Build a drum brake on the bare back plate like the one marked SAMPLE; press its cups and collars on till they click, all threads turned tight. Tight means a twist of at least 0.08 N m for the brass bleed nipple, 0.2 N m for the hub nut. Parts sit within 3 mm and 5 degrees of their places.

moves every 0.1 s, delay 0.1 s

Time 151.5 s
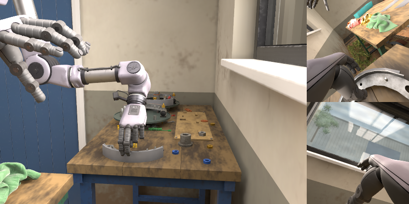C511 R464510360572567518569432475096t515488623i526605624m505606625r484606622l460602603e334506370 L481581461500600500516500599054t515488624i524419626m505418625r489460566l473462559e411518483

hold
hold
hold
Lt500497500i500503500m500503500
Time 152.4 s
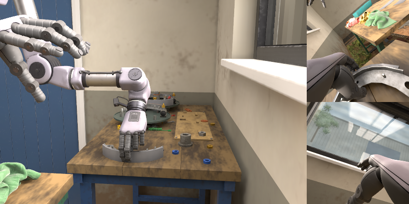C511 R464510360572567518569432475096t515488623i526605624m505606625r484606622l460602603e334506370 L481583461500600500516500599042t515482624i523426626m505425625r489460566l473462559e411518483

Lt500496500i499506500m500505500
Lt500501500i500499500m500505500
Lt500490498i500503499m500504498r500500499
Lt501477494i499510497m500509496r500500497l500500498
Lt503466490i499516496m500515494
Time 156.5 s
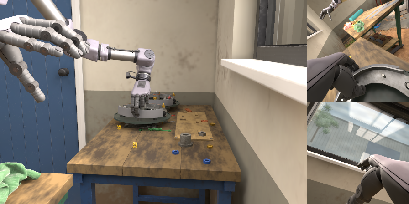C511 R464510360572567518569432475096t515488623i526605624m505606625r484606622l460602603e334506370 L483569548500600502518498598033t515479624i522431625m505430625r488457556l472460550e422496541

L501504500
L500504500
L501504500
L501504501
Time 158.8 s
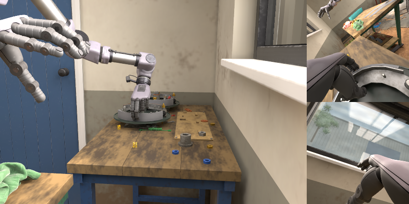C511 R464510360572567518569432475096t515488623i526605624m505606625r484606622l460602603e334506370 L484573548500600502518498598044t515484624i523425625m505424625r488457556l472460551e424497538

Lt500502500r500501505l500501505
Lr500501505l500501504
Lt500499500r500501504l500501503
hold
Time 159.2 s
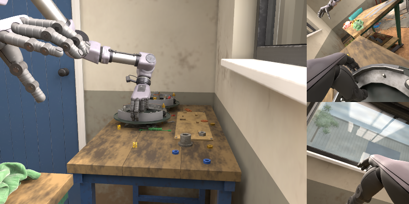C511 R464510360572567518569432475096t515488623i526605624m505606625r484606622l460602603e334506370 L484573548500600502518498598055t515489624i524419625m505419625r489459564l473462558e424497538

hold
hold
L501496500
L503483498500499501500
L508471492501496501500
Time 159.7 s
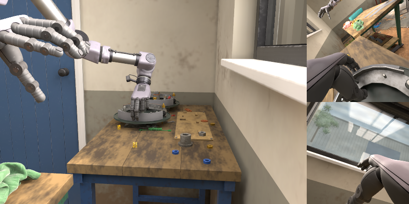C511 R464510360572567518569432475096t515488623i526605624m505606625r484606622l460602603e334506370 L484570547500600502518498598054t515488624i524419625m505419625r489460565l473462559e423496539

L521468476504488501500
L536475459505480502500
L545486450505475501500
L549493448504473500500
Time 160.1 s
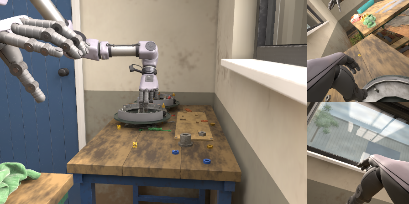C511 R464510360572567518569432475096t515488623i526605624m505606625r484606622l460602603e334506370 L497560534497600508494492599054t515488624i524419625m505419625r489460565l473462559e423499536

L548498448502471499500
L548502448500471498500
L547506449498472497500
L546509451497473495500
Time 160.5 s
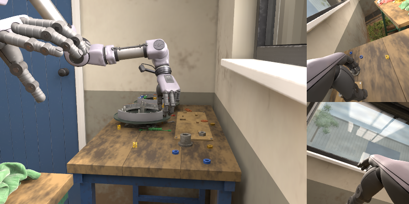C511 R464510360572567518569432475096t515488623i526605624m505606625r484606622l460602603e334506370 L516560513495600507455492589054t515488624i524419625m505419625r489460565l473462559e432505518

L542511456495475495500
L535512463495479495500
L520509479497488497500
hold
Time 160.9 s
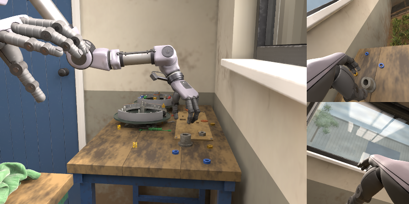C511 R464510360572567518569432475096t515488623i526605624m505606625r484606622l460602603e334506370 L530564498499600500432499573054t515488624i524419625m505419625r489460565l473462559e437506507

hold
L499501501500500499500
hold
hold
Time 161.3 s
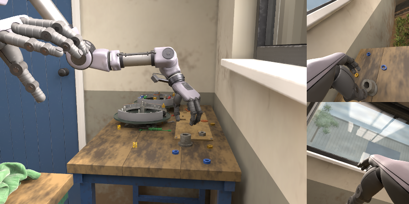C511 R464510360572567518569432475096t515488623i526605624m505606625r484606622l460602603e334506370 L530564497500600500431500572054t515488624i524419625m505419625r489460565l473462559e437506505

hold
L501504501
L502522501
L502539502
L501538501501500501500
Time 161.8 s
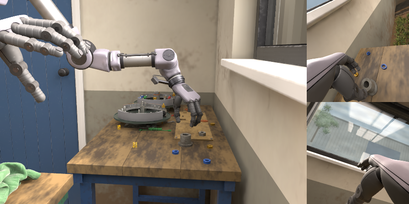C511 R464510360572567518569432475096t515488623i526605624m505606625r484606622l460602603e334506370 L531570498500600500431500572054t515488624i524419625m505419625r489460565l473462559e440505503

L500526501
L501512500
hold
L500500500
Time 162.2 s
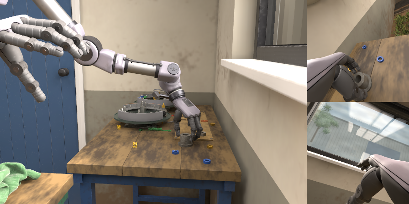C511 R464510360572567518569432475096t515488623i526605624m505606625r484606622l460602603e334506370 L531580498499600500431499572054t515488624i524419625m505419625r489460565l473462559e443502502

hold
Lt500498500i500502500m500502500
Lt500495500i500505500m500505500
Lm500505500
Lt500495500i500505500m500505500
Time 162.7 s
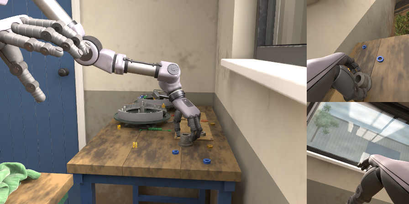C511 R464510360572567518569432475096t515488623i526605624m505606625r484606622l460602603e334506370 L531580498499600501431499572046t515484625i523423625m505423625r489460565l473462559e443503502

Lt500496500i500505500m500505500
Lt500496500i500505500m500505500
Lt500496500i500504500m500505500
Lt499496500i500504500m500505500
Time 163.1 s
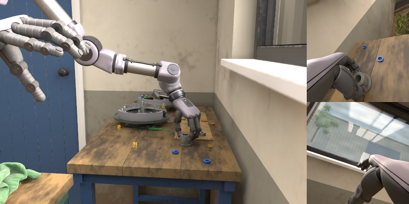C511 R464510360572567518569432475096t515488623i526605624m505606625r484606622l460602603e334506370 L531580498499600501431499572037t516480625i523428625m505428625r489460565l473462559e443503502

Lt499500500i500504500m500501500
Lt500495499i500502500m500503499
Lt501483496i500506498m500508497r500500498l500500498
Lt502473492i499511497m500512495r500500497
L500498501t503471491i499513497m500514495r500500497l500500497
L498488504500501499500i499514497m500515495r500500497
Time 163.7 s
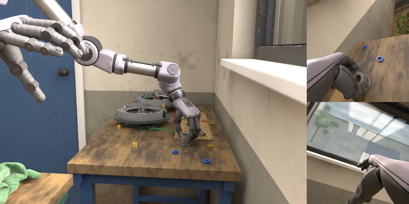C511 R464510360572567518569432475096t515488623i526605624m505606625r484606622l460602603e334506370 L531580498499600501431499572032t515477624i523430625m505430625r489459563l473462557e443503502

L494477511500503499500r500500497l500500498
L485472527500505500500i499514496l500500498
L477471541499507500500r500499497l500500498
L472473550499507500500
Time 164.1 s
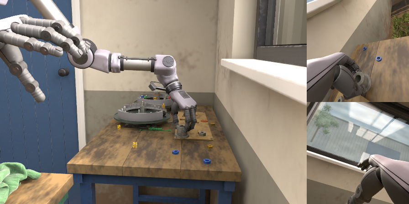C511 R464510360572567518569432476096t515488623i526605624m505606625r484606622l460602603e334506370 L527571505500600501435499576032t515477624i522431625m505430625r489459560l473462554e437505507

L470475552500507500500r500499497l500499498
L469477553500506501500
L469478554500505501500
L470479554499505500500r500499499l500499499
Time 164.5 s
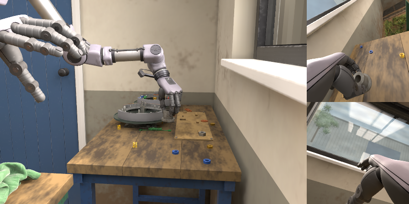C511 R464510360572567519569432475096t515488623i526605624m505606625r484606622l460602603e334506370 L513560529500600501442499582032t515477624i522431625m505431625r488458556l473461552e423501533

L470480553499505500500
L469481554500505500500
L468482554500506500500
L468483554500506500500
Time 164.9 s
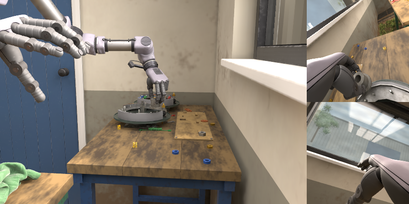C511 R464510360572567519569432475096t515488623i526605624m505606625r484606622l460602603e334506370 L501554548501600500448500585032t515477624i522431625m505431625r488457556l472460552e416492547

L470485553500506501500
L474493546500507501500
L479500536499508500500
L488503520
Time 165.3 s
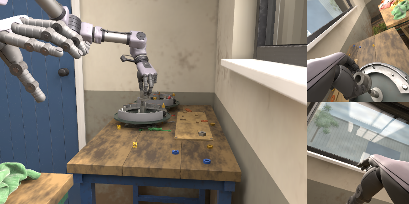C511 R464510360572567518569432475096t515488623i526605624m505606625r484606622l460602603e334506370 L489550570501600500458500591032t515477624i522431625m505431625r488457556l472460551e412478559

hold
hold
hold
L500500500501500501500
